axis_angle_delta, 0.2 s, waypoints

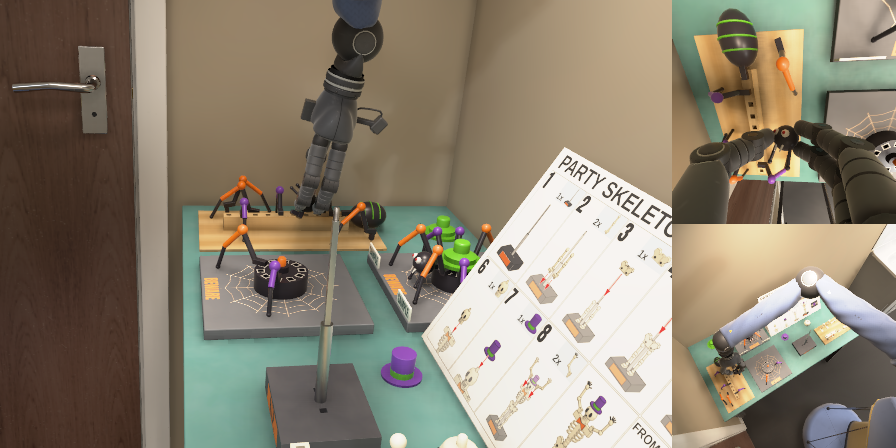R 864 -154 889, -9 19 -98, -73 -69 -6, 23, tips 0 -23 177, 15 22 178, -15 23 178. Base. Camera 20 -826 1276, 75 55 -37, 61 -79 8

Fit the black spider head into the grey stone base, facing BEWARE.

position: 0.0 0.3 0.2; rotation: -0.39 -0.92 0.06 9.0; gripper: 0.9; thumb: 0.0 0.4 -0.1; index: 0.0 -0.3 -0.1; middle: 0.0 -0.3 0.0
base: 0.0 0.0 0.0
